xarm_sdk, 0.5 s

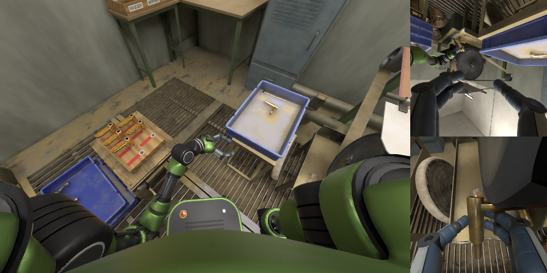R 204 -661 485, 49 -47 -74, -68 -73 2, 20, tips 0 -23 144, 12 15 146, -12 13 146. L 397 -145 693, -6 -94 -35, 100 -5 -3, 51, tips 0 35 145, 12 -34 146, -12 -33 147. Base. Head -4 58. Camera 100 -7 1284, 53 -4 -85, -7 -100 0
right.set_servo_cartesian([204.0, -660.6, 484.9, 178.7, -42.6, -41.9])
right.set_gripper_position(135)
right.move_thumb(0.0, -23.2, 144.2)
right.move_index(11.5, 14.8, 145.9)
right.move_middle(-11.5, 13.0, 145.8)
left.set_servo_cartesian([397.2, -145.2, 692.9, -174.5, 69.6, 92.3])
left.set_gripper_position(344)
left.move_thumb(0.0, 34.7, 145.3)
left.move_index(11.5, -33.6, 146.1)
left.move_middle(-11.5, -33.4, 146.7)
base.move(0.0, 0.0, 0.0)
head.move(-4.0, 58.0)

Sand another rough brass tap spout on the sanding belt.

right.set_servo_cartesian([203.8, -661.3, 488.5, 178.0, -42.9, -41.2])
right.set_gripper_position(33)
right.move_thumb(0.0, 4.9, 132.6)
right.move_index(11.5, -12.7, 130.4)
right.move_middle(-11.5, -13.9, 131.2)
left.set_servo_cartesian([397.3, -144.9, 692.9, -174.5, 69.6, 92.3])
left.set_gripper_position(348)
left.move_thumb(0.0, 35.4, 145.4)
left.move_index(11.5, -34.4, 146.1)
left.move_middle(-11.5, -33.5, 146.6)
base.move(0.2, -0.2, 0.0)
head.move(-4.1, 58.0)
